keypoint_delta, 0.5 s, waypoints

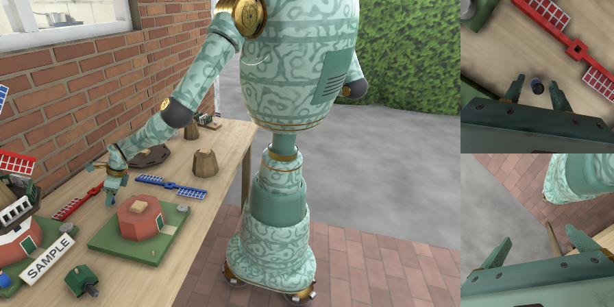R 367 515 1269, 0 100 -1, -74 0 -67, 110. L -450 638 749, -37 93 -3, -11 -2 99, 51. Base. Camera 1402, 0 51 86, 100 1 0

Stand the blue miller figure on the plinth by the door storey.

R500500499501500502500501502 L501500500505501454494499544 B500500499
